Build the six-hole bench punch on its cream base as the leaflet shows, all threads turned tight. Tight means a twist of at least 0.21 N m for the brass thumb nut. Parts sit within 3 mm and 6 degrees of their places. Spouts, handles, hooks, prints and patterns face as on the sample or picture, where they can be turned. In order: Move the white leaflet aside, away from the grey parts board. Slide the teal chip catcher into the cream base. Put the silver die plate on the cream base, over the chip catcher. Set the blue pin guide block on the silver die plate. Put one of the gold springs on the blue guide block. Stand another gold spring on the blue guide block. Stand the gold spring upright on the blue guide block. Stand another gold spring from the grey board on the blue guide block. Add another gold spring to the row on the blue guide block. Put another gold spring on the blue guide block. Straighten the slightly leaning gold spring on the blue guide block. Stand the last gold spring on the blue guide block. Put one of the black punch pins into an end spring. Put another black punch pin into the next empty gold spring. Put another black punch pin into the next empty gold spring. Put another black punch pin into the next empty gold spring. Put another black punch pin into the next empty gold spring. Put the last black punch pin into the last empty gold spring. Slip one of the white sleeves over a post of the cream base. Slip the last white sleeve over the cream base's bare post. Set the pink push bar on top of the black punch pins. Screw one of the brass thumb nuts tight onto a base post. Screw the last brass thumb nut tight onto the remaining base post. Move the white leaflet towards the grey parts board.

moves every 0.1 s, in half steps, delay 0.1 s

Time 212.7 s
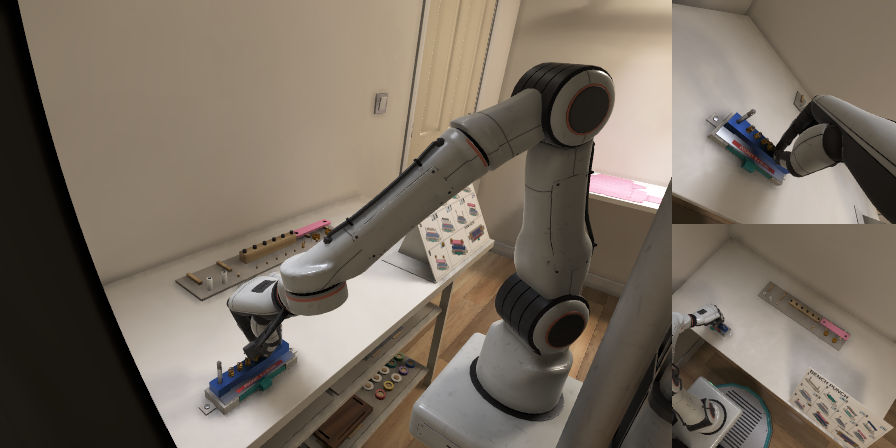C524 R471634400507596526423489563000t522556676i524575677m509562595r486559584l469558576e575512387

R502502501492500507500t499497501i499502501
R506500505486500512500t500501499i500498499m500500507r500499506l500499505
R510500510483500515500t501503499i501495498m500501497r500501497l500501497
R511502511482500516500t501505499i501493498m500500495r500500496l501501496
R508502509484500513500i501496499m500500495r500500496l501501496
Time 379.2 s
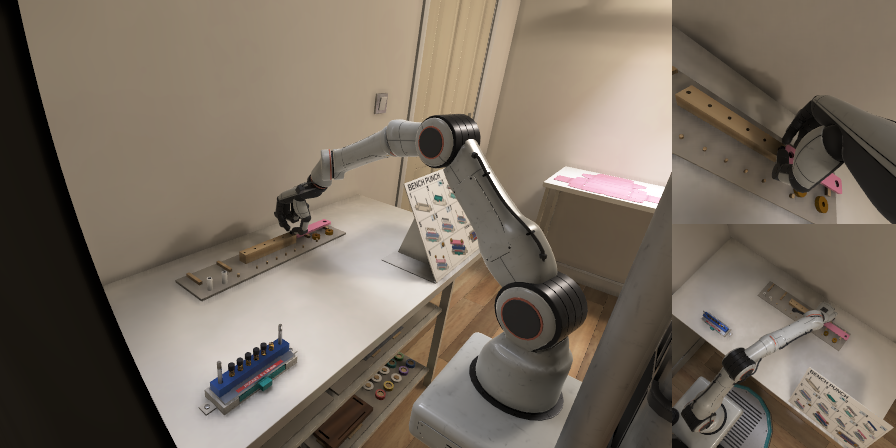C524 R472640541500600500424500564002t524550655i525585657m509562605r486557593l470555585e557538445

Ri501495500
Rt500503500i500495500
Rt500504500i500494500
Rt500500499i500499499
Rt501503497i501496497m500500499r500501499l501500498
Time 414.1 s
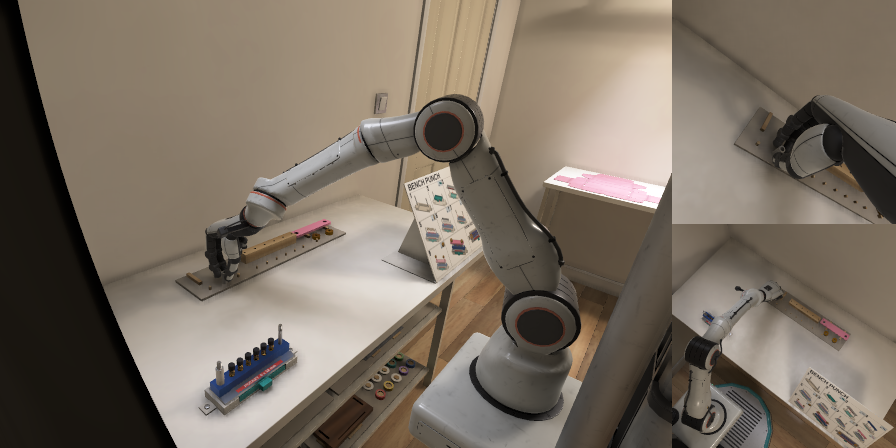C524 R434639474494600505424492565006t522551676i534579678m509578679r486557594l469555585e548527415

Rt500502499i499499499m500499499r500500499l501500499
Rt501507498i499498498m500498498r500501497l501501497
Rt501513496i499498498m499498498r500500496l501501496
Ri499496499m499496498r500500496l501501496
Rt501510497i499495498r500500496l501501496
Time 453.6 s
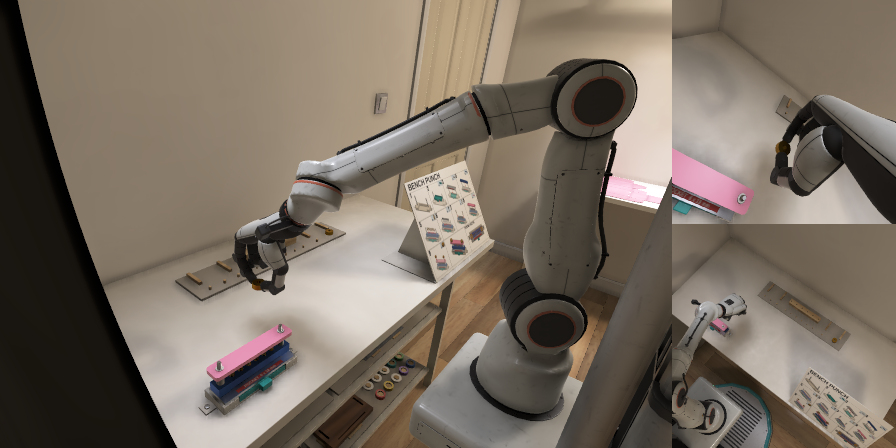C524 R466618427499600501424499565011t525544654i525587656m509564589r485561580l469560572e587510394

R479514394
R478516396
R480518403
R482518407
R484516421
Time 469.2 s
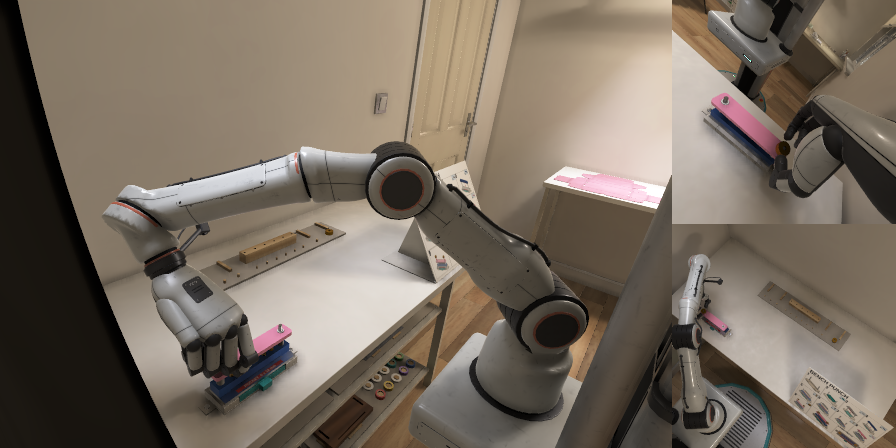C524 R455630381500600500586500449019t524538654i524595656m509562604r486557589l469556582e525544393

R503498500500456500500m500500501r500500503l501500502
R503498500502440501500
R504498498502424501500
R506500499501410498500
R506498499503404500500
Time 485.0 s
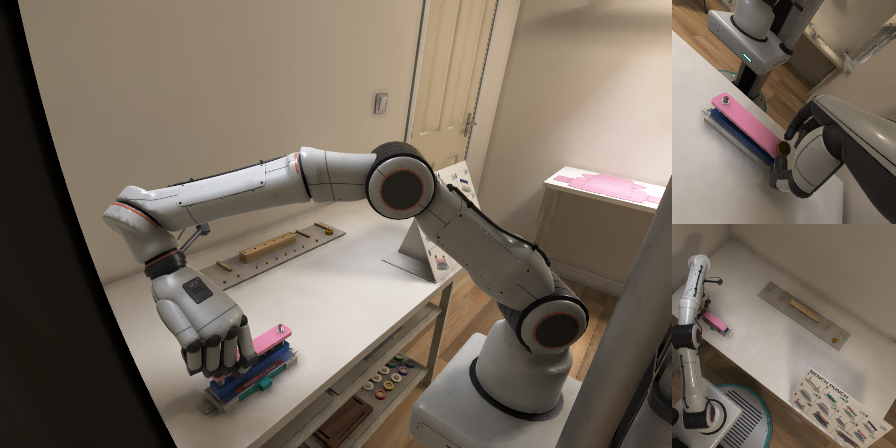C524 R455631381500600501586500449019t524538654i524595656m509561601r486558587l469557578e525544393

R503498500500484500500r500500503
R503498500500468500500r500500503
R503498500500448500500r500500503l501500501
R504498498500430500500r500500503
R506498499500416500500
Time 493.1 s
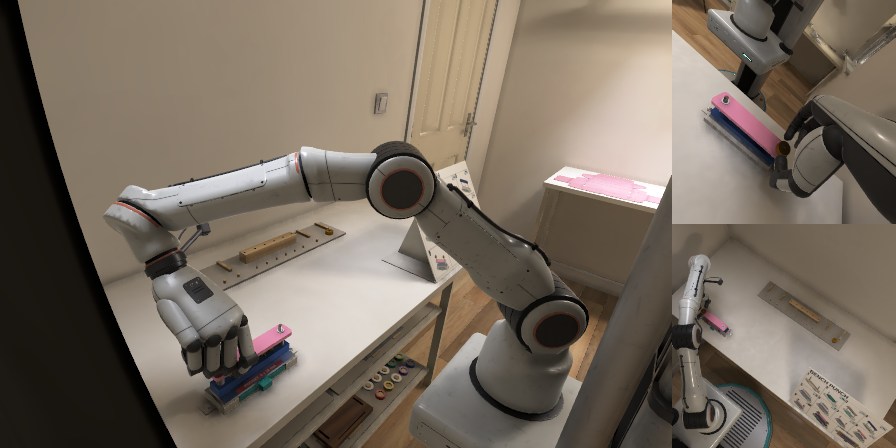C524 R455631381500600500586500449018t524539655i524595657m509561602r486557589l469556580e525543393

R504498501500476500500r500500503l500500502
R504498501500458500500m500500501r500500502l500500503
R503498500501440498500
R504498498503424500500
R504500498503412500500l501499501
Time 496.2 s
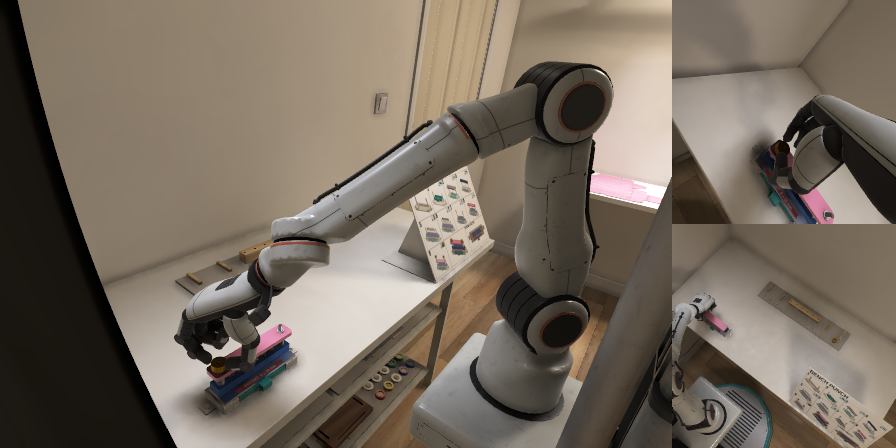C524 R456631382500600500403500526012t525543655i525590657m509562605r486557593l470555585e576511390

Ri500499500
Rt500502498i501496498m500500499r500500499l500500499
Rt501507497i502492496m500500495r500500496l501500496
Rt501510496i502489495
Rt501507498i501491496m500500495r500500496l501501496
R503498500500508500500t501508497i501491496m500500496r500500496l501501496
R503500500500524500500m500500496r500500496
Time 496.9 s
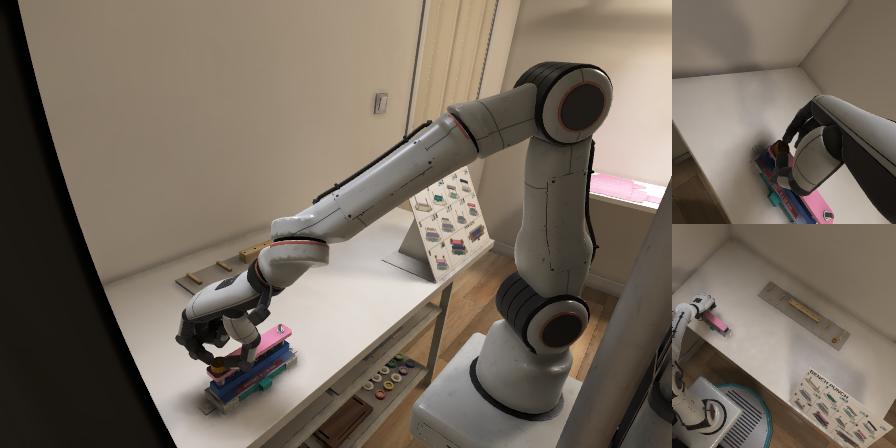C524 R456630382500600500403500526009t524544654i525586656m509562600r486557589l470555581e576511390

R504500498500542500500t501511496i502489495m500500496r500501496l500501497
R504500498500558500500i502489496m500500496r500501496l500501497
R503500500500570500500m500500496r500501496l500501497
R503500500501576498500t502511496m500500496r500501496l500501497
R504500498501578498500
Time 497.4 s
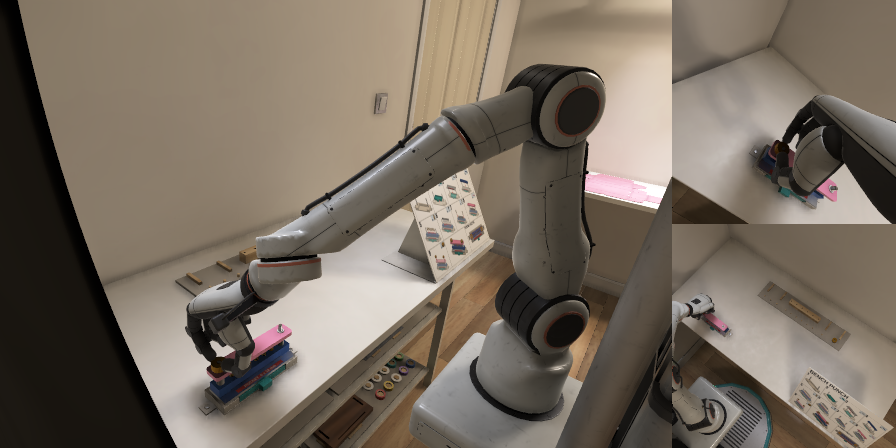C524 R456630382499600499423500563009t523544654i525586656m509562593r486558583l470557575e571513387

R504502498501578498500m500501497r499502498l500501498
R501502498501576498500
R501502498501576498500
R501502498500578497500m500501499r500502499l500501499
R501502498498576499500
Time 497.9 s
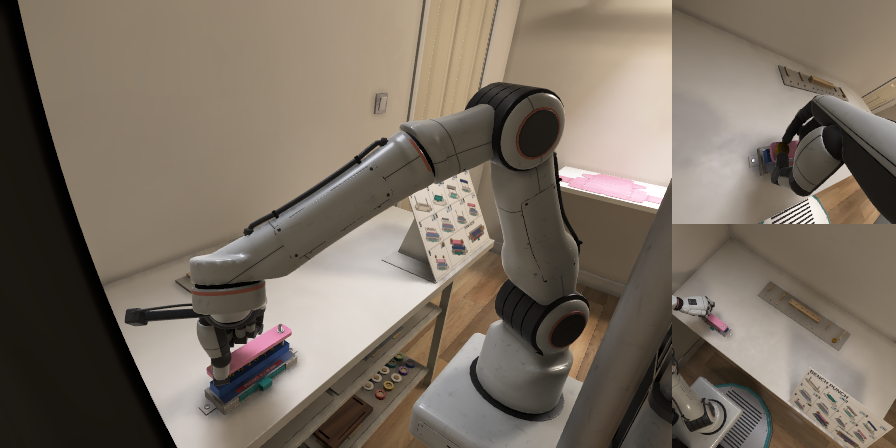C524 R456630382499600500484500599009t523544654i525586657m509563589r486560580l469559573e555520379

R501502498498578499500
R500502500500578497500
R500502500500578497500
R500502500498576499500
R500502500498576499500
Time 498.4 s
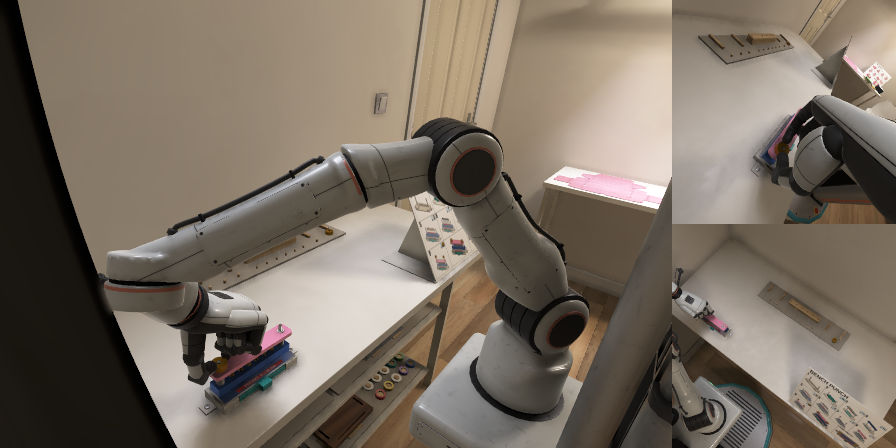C524 R456630381499600500553500585010t523544654i525586657m509564589r486561580l469560572e538532376

R500502500498578499500
R499502502500578500500
R499502502499576502500
R499502502497574500500
R499502502497576500500
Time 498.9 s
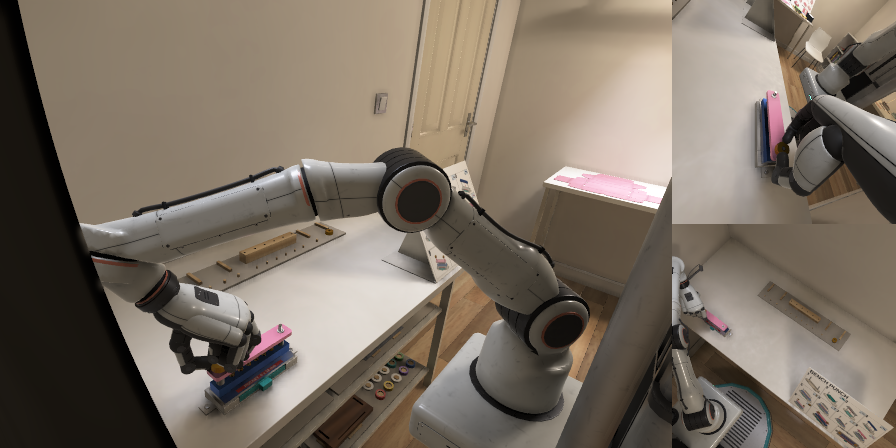C524 R456630381499600501596500529010t523544654i525586657m509564589r486561580l469560572e526544382

R499502502497576500500
R500502503497574500500
R499502504497566500500
R499502504497550500500
R502500504499532502500
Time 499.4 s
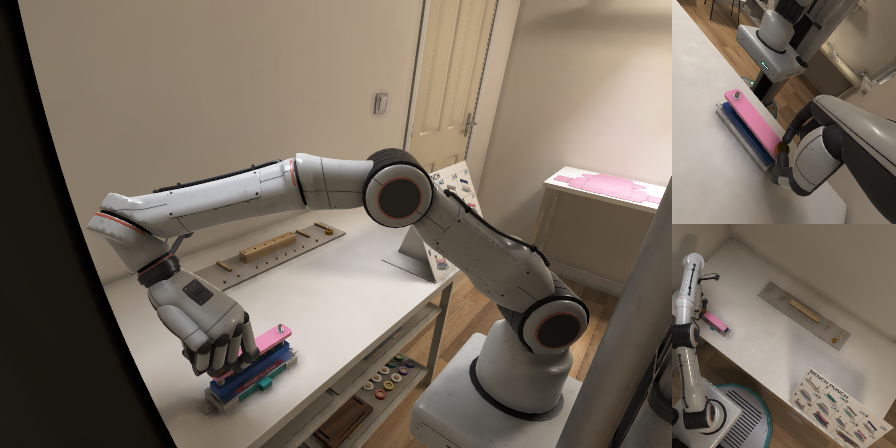C524 R456630381500600501593500462009t523544654i525586657m509564589r486561580l469560572e524545391

R502500504499514502500t504511496
hold
hold
Rt502506498i501495498
Rt499500500i500499500
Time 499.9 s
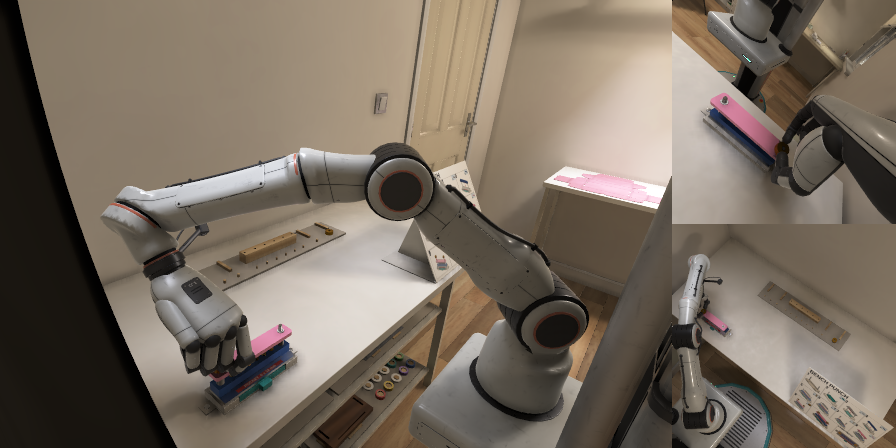C524 R456630381501600500586500449009t524544654i525586657m509564589r486561580l469560572e525544393

Rt499499500i500501500
Rt500498500i500502500
Rt500497500i500502500
Rt500496500i500502500
Rt500495500i499507499m500499506r500497504l501498504
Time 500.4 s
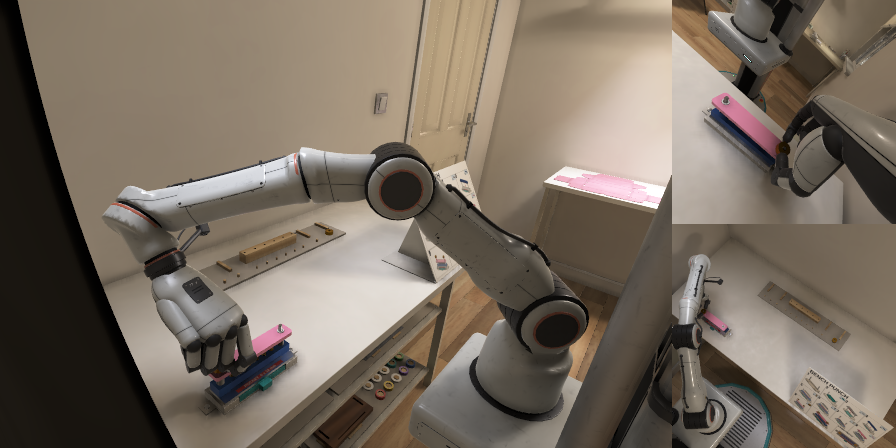C524 R456631381500600500586500449013t523543654i525589657m509564589r486561580l469560572e525544393

Rt501497500i499507499m500499508r500496505
Ri499505499m500499508r500497509l501497508
Ri500501500m500500509r500499506l500499505
R503498500i500499500m500500508l500499504
Rm499499507r500500503l500500502
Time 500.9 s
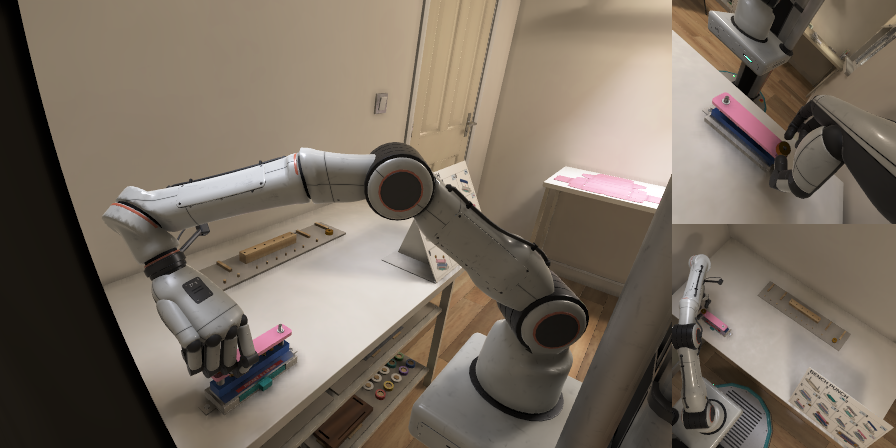C524 R455631381500600500586500449020t524538654i524596656m509562600r486557589l469556580e525544393

R503498500500492500500i500499500r500500503l501500502
R503498500500478500500r500500503l501500502
R503498500499458502500r500500503l501500502
R503498500502440501500l500500502
R504498498502422501500
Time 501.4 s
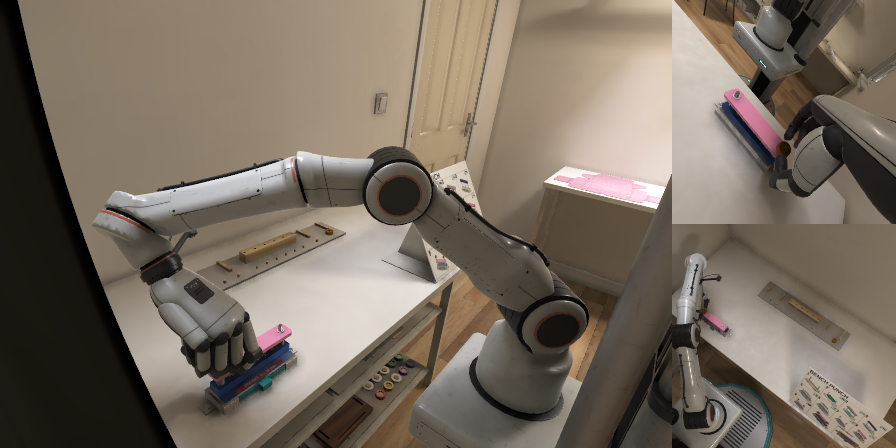C524 R456631381500600499593500464019t524538654i524595656m508561605r486557592l470556583e524545391

R504500498503410500500l500499501
R506498499503404500500l501499501
R506498499503402500500
R504496501503402500500
R504498501503402500500
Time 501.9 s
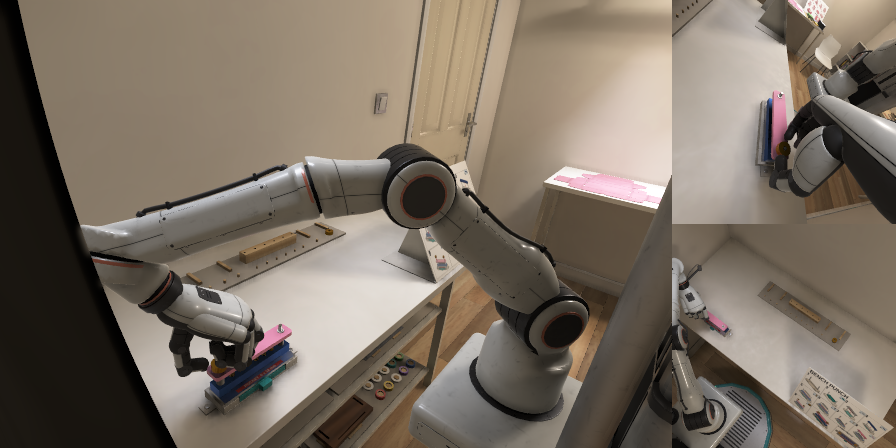C524 R456631381499600499590502544019t524538654i524595656m508561605r486557594l470555585e528541380

R504496501503402500500
R504496501504400501500
R503496502503402502500
R502498501502402501500
R502496501500404503500
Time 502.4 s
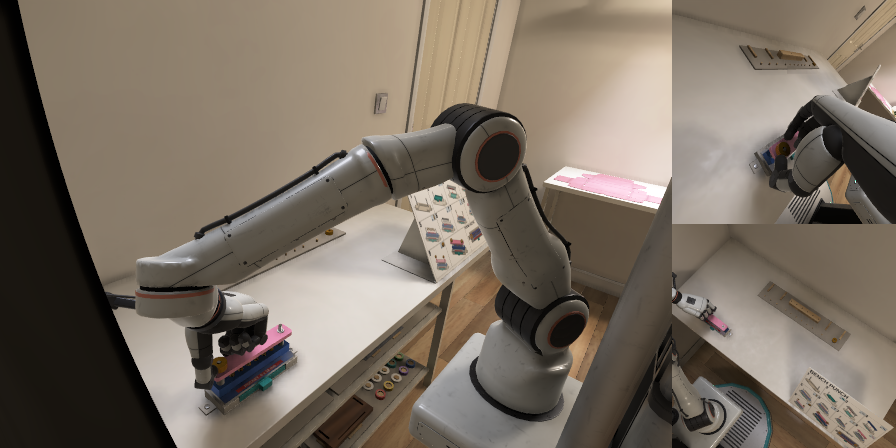C524 R456631382500600500509500600019t524538654i524595656m508561605r486557594l470555585e546526377

R502496501500404503500
R504496501500400503500
R503498500499402502500
R503498500499408502500
R502496501498418503500
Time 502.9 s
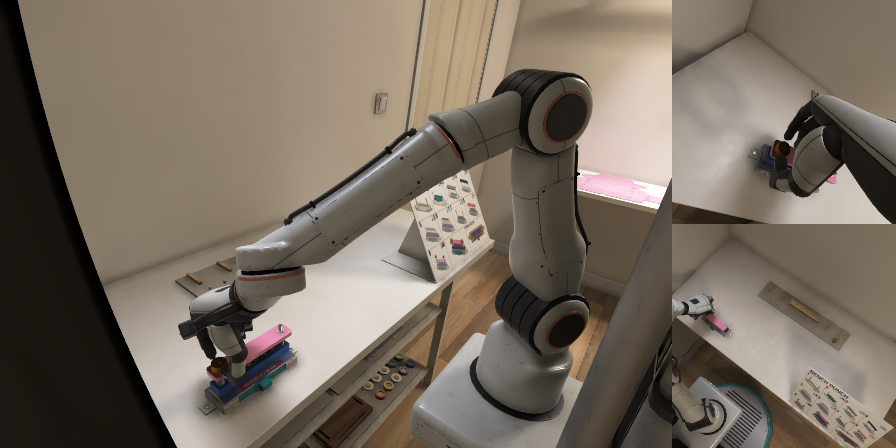C524 R456631382501600501427501568019t524538654i524595656m508561605r486557594l470555585e567514384

R502496501498434503500
R502496501498450503500
R502496501498468503500
R500496503498486503500
hold
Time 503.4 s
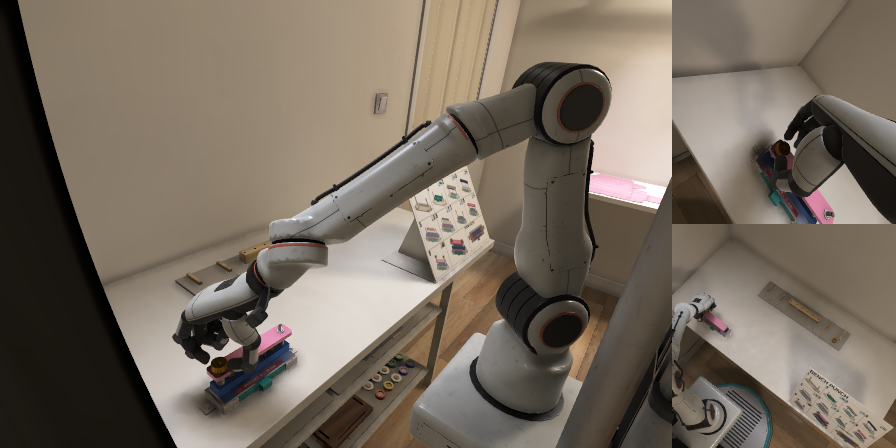C524 R456631382500600500403500526019t524538654i524595656m508561605r486557594l470555585e576512390

hold
hold
Rt500505500i500495500
hold
hold
Ri500495500
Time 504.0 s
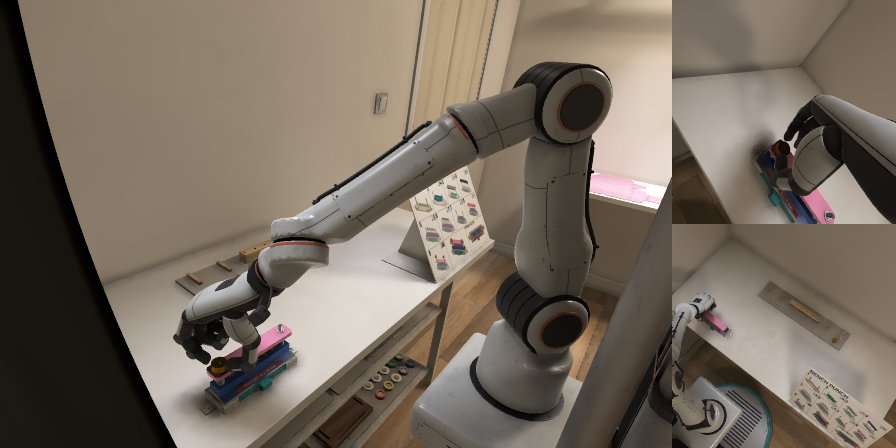C524 R456631382500600500403500526015t524541654i524593656m508561605r486557594l470555585e576511390

Rt500501500
Rt500496500i501495500
Rt500498500i500499499
Rt501503499i501496498m500501499r500500499l500500499
Rt501509497i501492496m501500496r500500496l500500496
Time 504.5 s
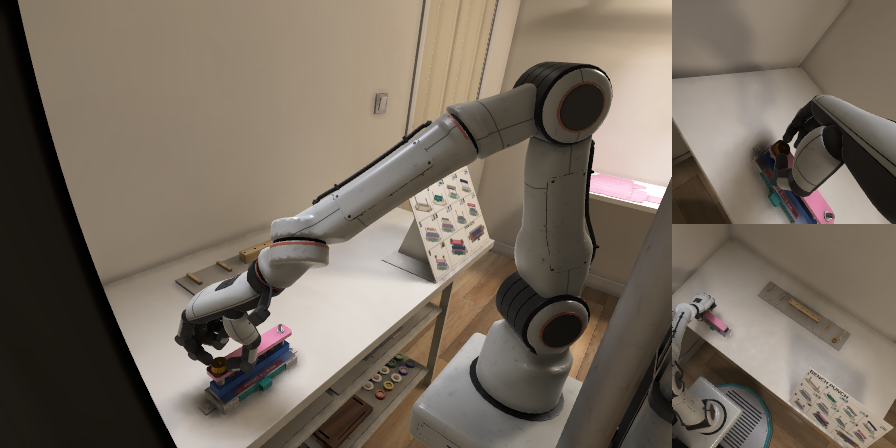C524 R455631382500600500403500526013t524541654i525588657m508561605r486557594l470555585e576511390

Rt501511496i502489495m501500495l501501496
Rt500507497i501492496m500500495r500500496l501501496
Rt501508498i502491497m500500495r500500496l501501496
R504498501500510500500m500500496r500500496
R504498501500524500500t501509497i502490496m500500496r500501496l500501497
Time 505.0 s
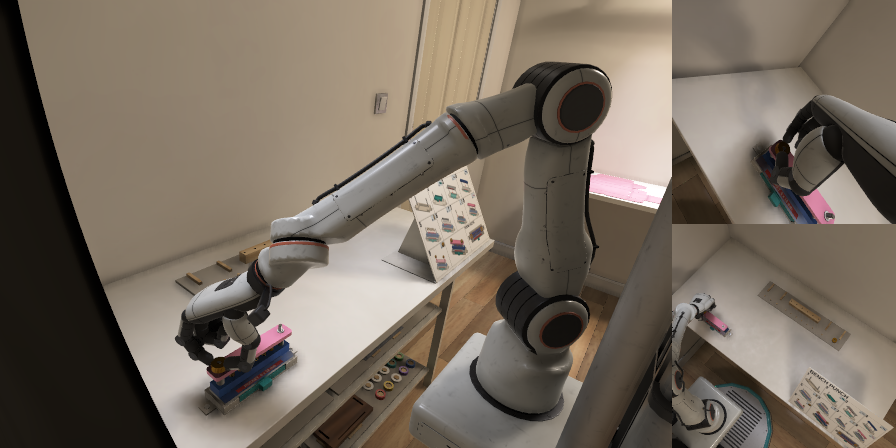C524 R455631382500600500403500526009t524544654i525587656m509562598r486557588l470556579e576511390

R504500501500542500500t501509497i501489495m500500496r499501496l500501497
R504500501500558500500t501510496m500500496r499501496l500501497
R503500500500570500500m500501496r499501496l500501497
R503500500501574498500m500501497
R503500500501576498500m500502498r500502498l500501498
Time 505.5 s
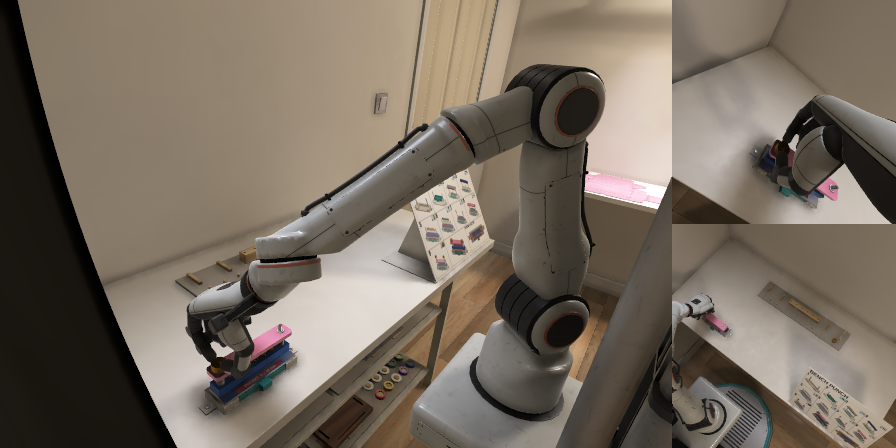C524 R456631382499600499423500564008t525545654i525587657m509562592r486558582l469558574e571513386

R503500500501578498500
R503500500501578498500
R503500500501578498500i502489495m500501499r499502499
R503500500501576498500
R501500498500578497500
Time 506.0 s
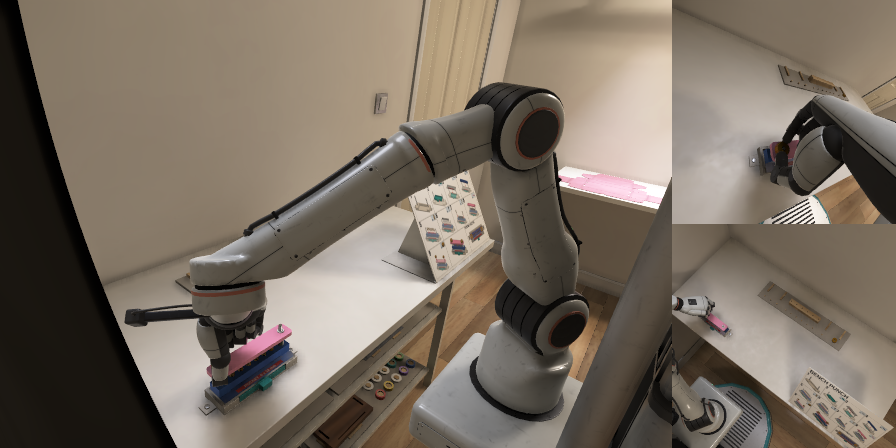C524 R456630382499600500477500597009t525545654i525587657m509564590r486560580l469559572e555520379

R501500498498578499500
R500500500498576499500
R500502500498576499500
R500502500498576499500
R502502501498576499500
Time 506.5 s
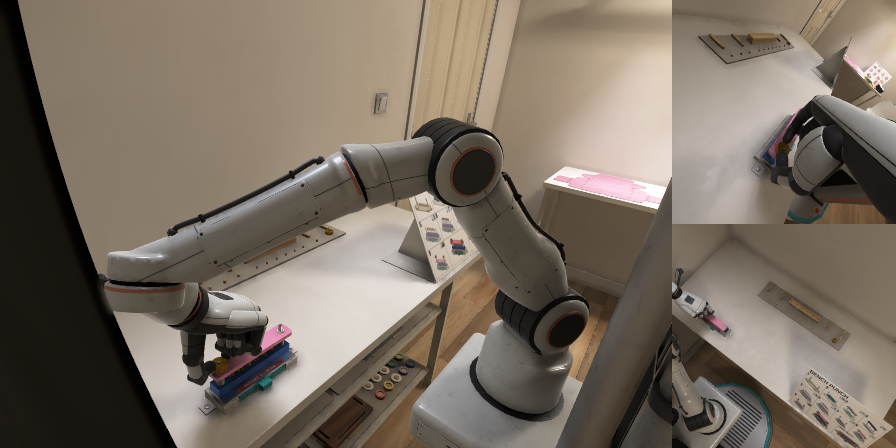C524 R456630381499600500553500585010t524545654i525587657m509564589r485561580l469559572e538532376

R502502501498576499500
R500502500498576499500
R500502500497576500500
R500500503497576500500
R500500503497576500500
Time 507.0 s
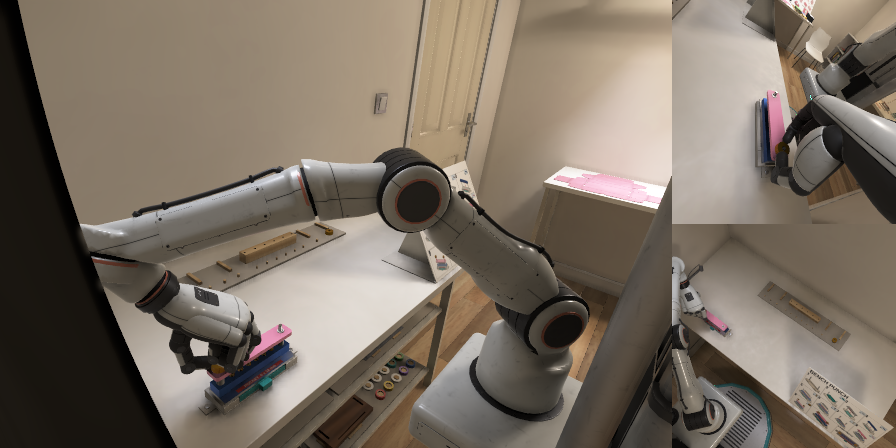C524 R456631381499600501596500529010t524545654i525586657m509564589r485561580l469559572e526544382

R500502503497574500500
R500500503497572500500
R500500503497564500500
R500500503499552502500
R500500503499534502500
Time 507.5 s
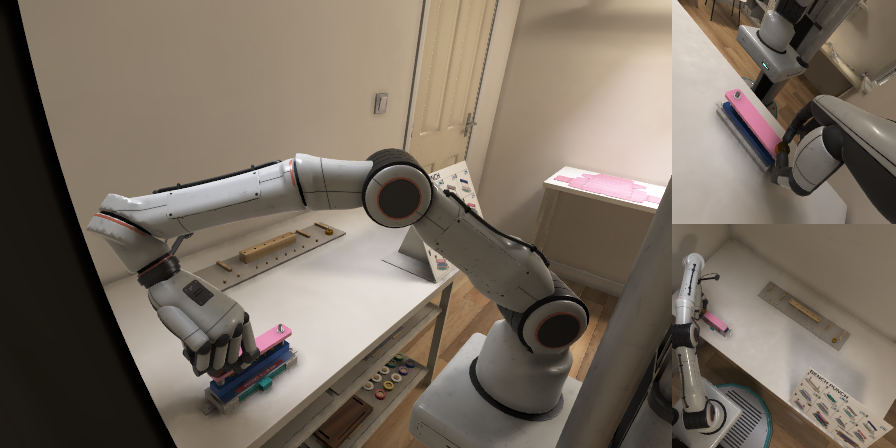C524 R456631381501600501593500463010t524544654i525586657m509564589r485561580l469559572e524545391

hold
R502500504498504503500
hold
hold
hold
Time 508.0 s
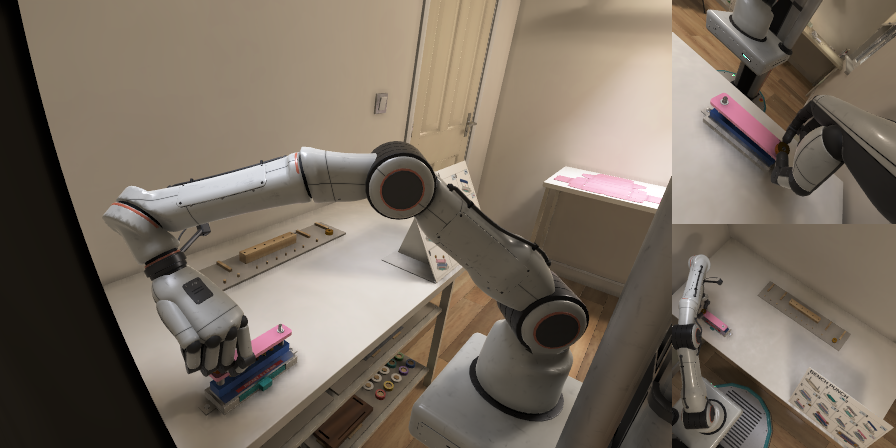C524 R456631381500600501586500448010t524545654i525587657m509564589r485561580l469559572e525543393

Rt501505498i501494497
Rt500499500i500499500
Ri500501500
Rt500498500i500502500
R502500501t500497500i500502500
Rt500497500i500502500
Rt500496500i499507499m500498506r500497504l501498504
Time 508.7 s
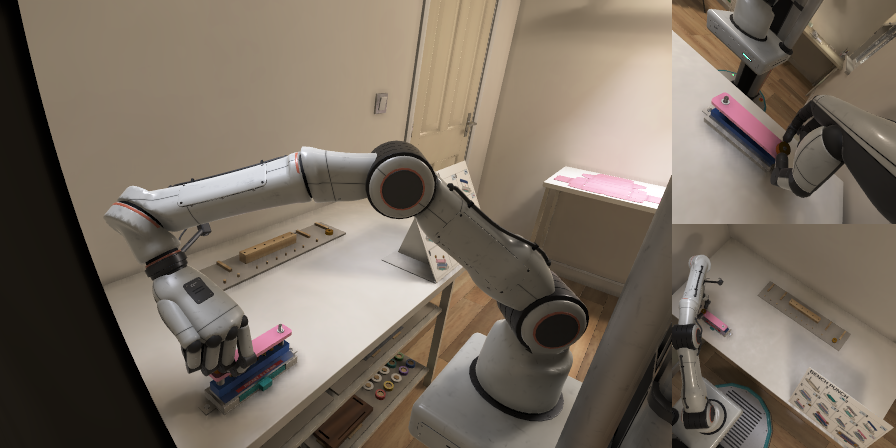C524 R456631381500600500586500448014t524542654i525589657m509564589r485561580l469559572e525543393

Ri499507499m500497510r501496505
Ri499504500m500497511r500498509l501498508
Rm500500509r500500506l501499506
Ri500499500m500501506r500500504
Rt500500501i500499500m500501504r500500503l500500502
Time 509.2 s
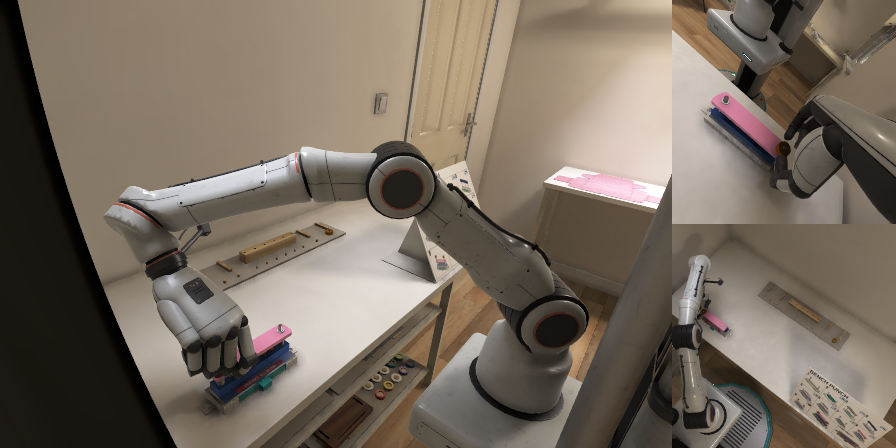C524 R455631381500600500586501448019t524538654i524595657m509561602r486558589l469556581e525543393

R503498500500490500500r500500503l500500503
R503498500500476500500r500500503
R503498500500458500500r500500502
R504498501500440500500m500500501r500499502l501499501
R504498498503424500500
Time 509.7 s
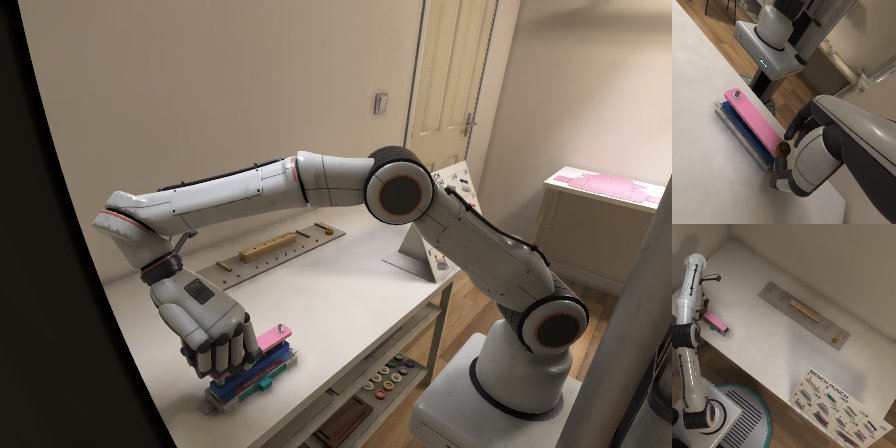C524 R456631381499600499595501470019t524538655i524595657m509562605r486558593l469556584e524545391

R504498498503412500500
R506500499503406500500
R506498502503402500500
R504496501503402500500
R504496501504402501500
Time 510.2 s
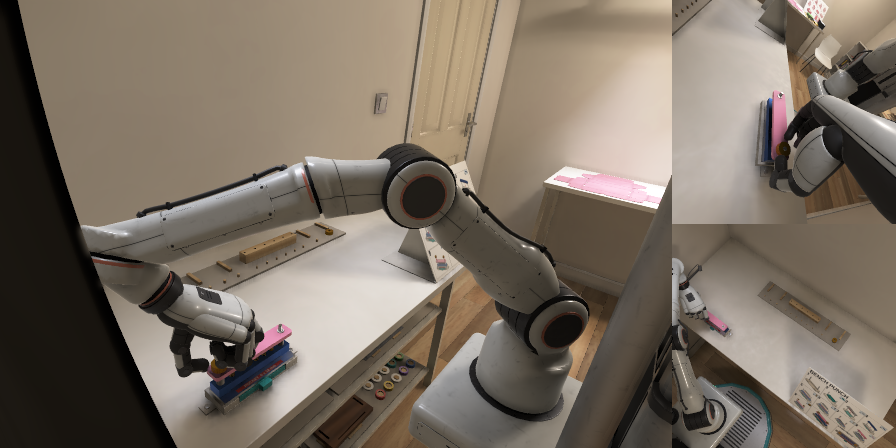C524 R456631381499600499585501552019t524538655i524595657m509562605r486557594l470555584e528541381

R504496501504404501500
R503496502503402500500
R502496501502404501500
R502496501500402503500
R503496500500400503500
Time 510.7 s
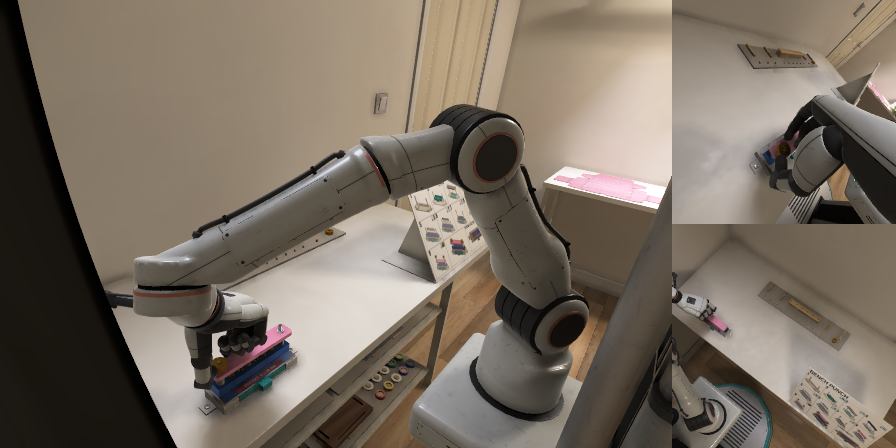C524 R456631382500600499520501598019t524538655i524595657m509562605r486557594l470555584e545526377

R503496502502404504500
R503496502500402503500
R502496501500404503500
R503498500500408503500
R503498500499414502500
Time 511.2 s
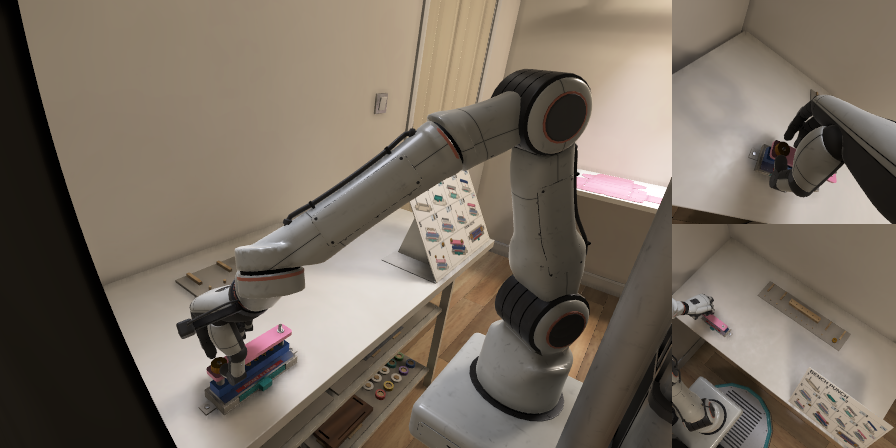C524 R456631382501600501428500569019t524538655i524595657m509562605r486557594l470555584e567514384

R502496501498430503500
R500496503498450503500
R502496501498470503500
R502496501498486503500
hold
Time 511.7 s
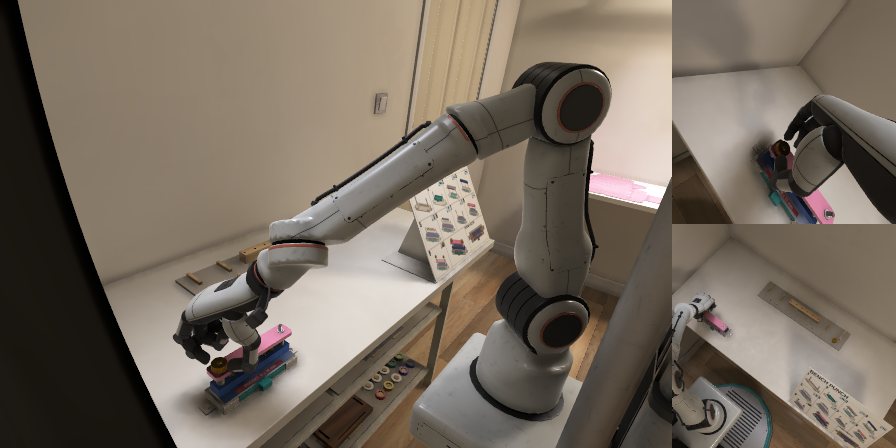C524 R456631382500600501404500527019t524538655i524595657m509562605r486557594l470555584e576512389

hold
hold
Rt501505500i501495500
hold
Ri501495500
Rt500502500i500495500
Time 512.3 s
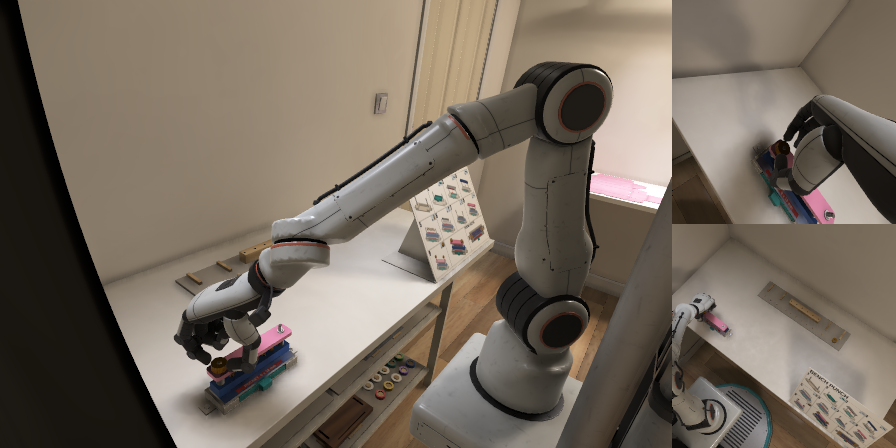C524 R456631382499600500403500526016t524541655i524592657m509562605r486557594l470555584e576511390

Ri500495500
Rt500502500i500500499
Rt500499499i500498499
Rt500503498i501495498m500500498r500500498l500501499
Rt501507496i502490496m500499495r500500496l501500496
Rt501510496i502488495r500500496l501501496
R502500501500508500500m500500495r500500496l501501496
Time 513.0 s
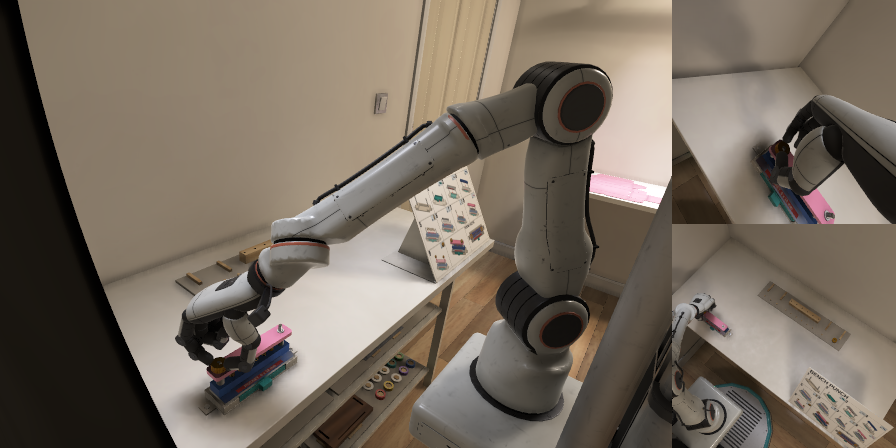C524 R456631382499600500403500526009t525544654i525587657m509562603r486557592l470556583e576511390

R502498501500524500500t501510496i502489495m500500495r500500496l501501496
R503500500500542500500r500501496
R503500500500560500500m500500496r500501496l500501497
R503500500500570500500m500500496r500501496l500501497
R503500500501574498500
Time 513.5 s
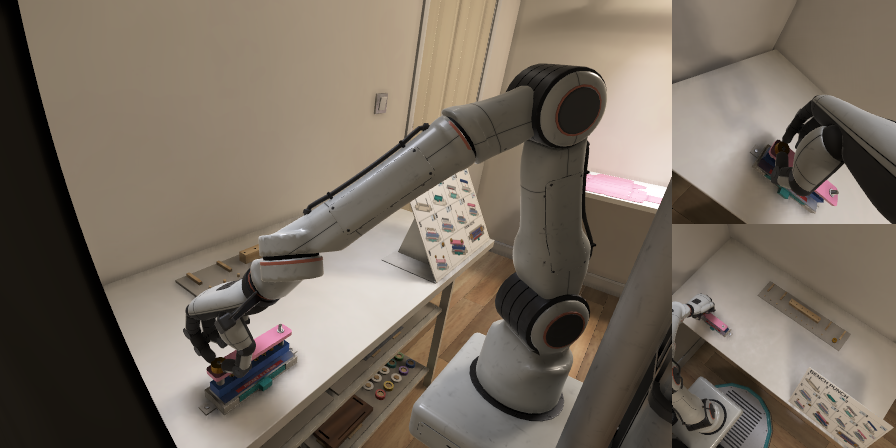C524 R456631382499600499419500559008t524544654i526586656m509561595r486558585l470557577e573512388

R503500500501574498500m500500496r500501496l500501497
R503500500501574498500
R501500498501576498500t502511496m500501497r499502498l500501498
R501500498501578498500
R501500498500576497500i501490496m500502498r499502499l500501499
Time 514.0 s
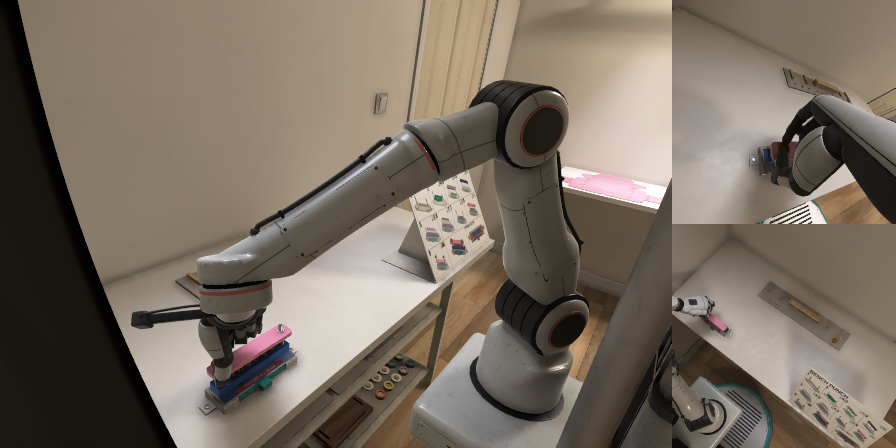C524 R456631382499600500478500597009t524544654i526586656m509562590r486559581l469559573e559518380

R501500498500576497500
R501500498498576499500
R500500500498576499500
R500500500498576499500
R500500500498576499500
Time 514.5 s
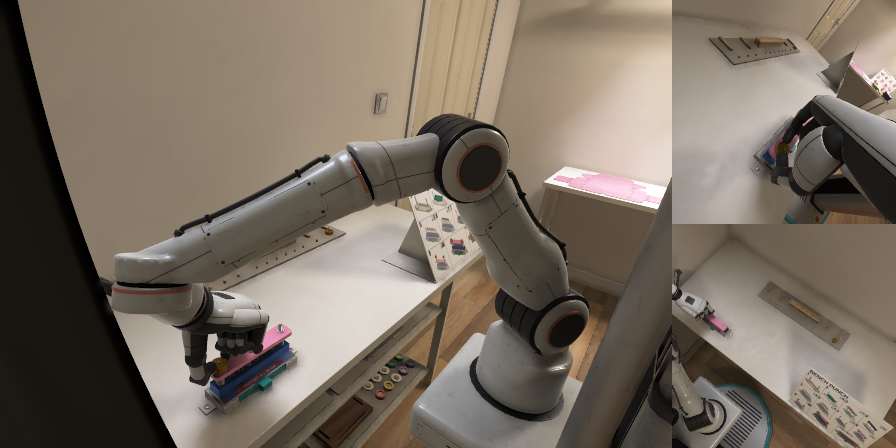C524 R456631381499600500541500591010t524544655i525586656m509564589r486560580l469560572e541530376

R500500500498576499500
R500500500498576499500
R500500500498576499500
R499500502497576500500
R499500502497576500500
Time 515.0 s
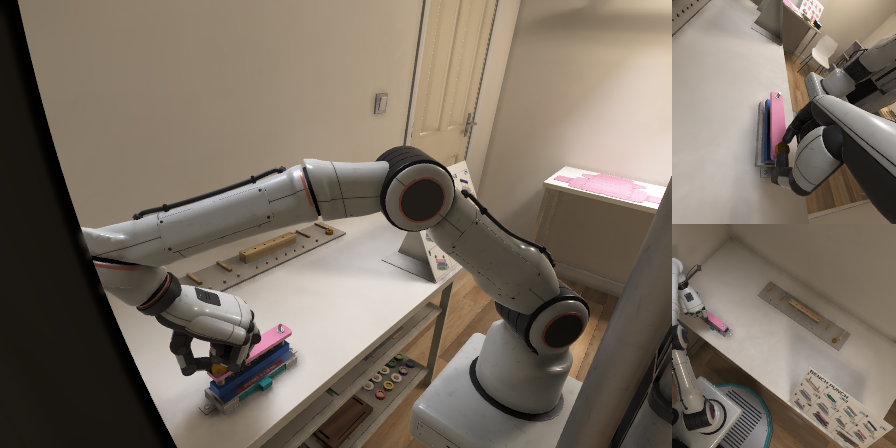C524 R456631381499600501591500542010t524544655i525586657m509564589r486560580l469560572e527542380

R499500502497578500500
R499500502497576500500
R499500502497572500500
R499500502496566502500
R499500502496552502500
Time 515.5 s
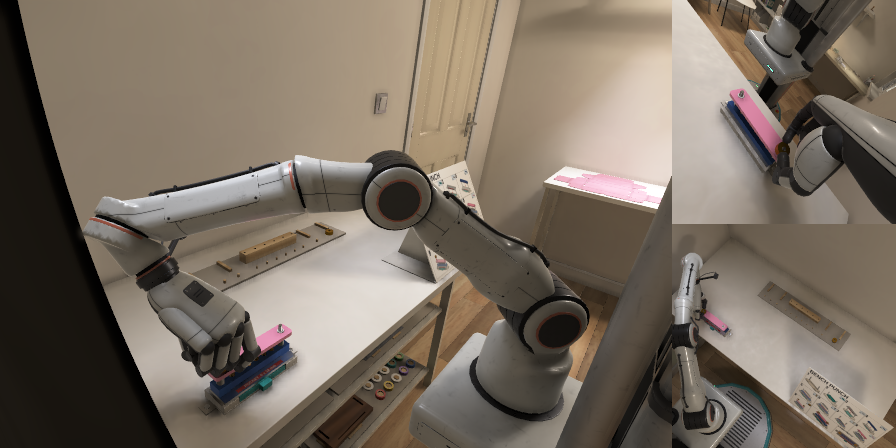C524 R456631381501600501596500473009t522545654i525586657m509564589r486560580l469560572e523546389

R500500503498534503500t506510496r500501499
hold
R500500503499504502500
hold
hold
Rt503505498i501495498
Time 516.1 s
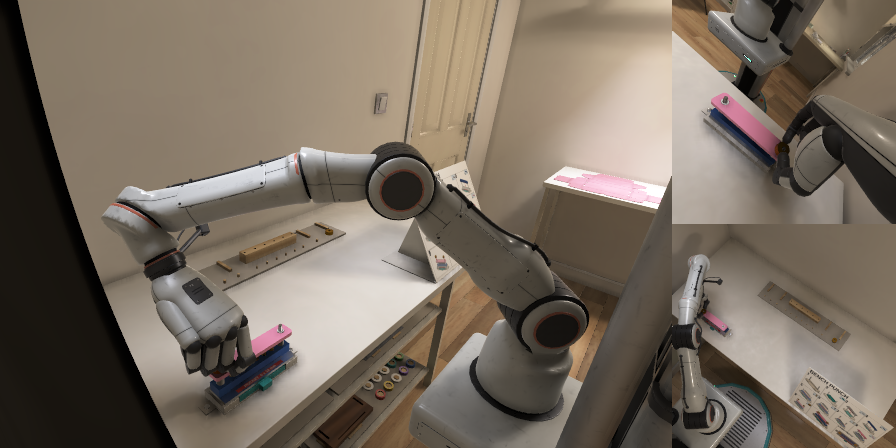C524 R456631381500600501586500449009t522545654i525586657m509564589r486561579l469560572e525544393

Rt499500500i500499500
Rt500499500i500501500
Rt500498500i500502500
Rt501497500i500502500
Rt500496500i499503500
Rt501495500i499507500m500499506r500498505l501498504
